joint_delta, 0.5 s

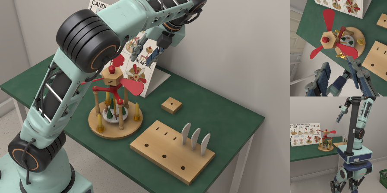R joints 72 25 71 97 8 78 -45, 448 11 373, -4 51 -86, 65 -64 -41, 40. Torso joints 370. Base. Camera -278 -606 1061, 57 48 -67, 64 -77 0

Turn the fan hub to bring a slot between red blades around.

R244429442548363400719500 B500500500
